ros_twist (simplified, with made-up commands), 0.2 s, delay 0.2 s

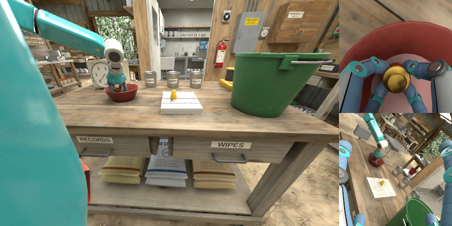R 438 -97 408, -15 99 -7, 99 14 -9, 126, tips 0 -73 123, 72 0 123, 0 72 123, -72 0 123. L 325 691 41, 7 50 -87, 78 51 35, 26, tips 0 21 123, 19 0 123, 0 -18 122, -20 0 122. Camera 138 68 226, 59 65 -48, 74 -67 0

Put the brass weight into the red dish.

right_twist: {linear: {x: 0.000, y: 0.000, z: 0.000}, angular: {x: 0.00, y: 0.00, z: 0.00}}
right_gripper: {position: 0.126}
right_thumb: {thumb_x: 0.000, thumb_y: 0.000, thumb_z: 0.000}
right_index: {index_x: 0.000, index_y: 0.000, index_z: 0.000}
right_middle: {middle_x: 0.000, middle_y: 0.000, middle_z: 0.000}
right_ring: {ring_x: 0.000, ring_y: 0.000, ring_z: 0.000}
left_twist: {linear: {x: 0.000, y: 0.000, z: 0.000}, angular: {x: 0.00, y: 0.00, z: 0.00}}
left_gripper: {position: 0.011}
left_thumb: {thumb_x: 0.000, thumb_y: 0.000, thumb_z: 0.000}
left_index: {index_x: 0.000, index_y: 0.000, index_z: 0.000}
left_middle: {middle_x: 0.000, middle_y: 0.000, middle_z: 0.000}
left_ring: {ring_x: 0.000, ring_y: 0.000, ring_z: 0.000}
